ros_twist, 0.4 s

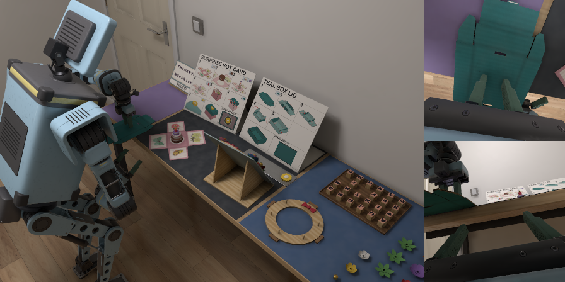R 317 -49 741, 85 2 53, 0 -100 3, 110. L 392 80 831, 1 0 -100, 0 -100 0, 30. Base. Camera -290 -1365 1917, 51 60 -62, 75 -66 -3

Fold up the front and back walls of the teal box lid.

right_twist: {linear: {x: 0.012, y: 0.143, z: 0.017}, angular: {x: -0.22, y: -0.01, z: 0.01}}
right_gripper: {position: 0.110}
left_twist: {linear: {x: -0.033, y: 0.001, z: -0.062}, angular: {x: 0.00, y: 0.00, z: 0.00}}
left_gripper: {position: 0.030}
cmd_vel: {linear: {x: 0.000, y: 0.000}, angular: {z: 0.000}}
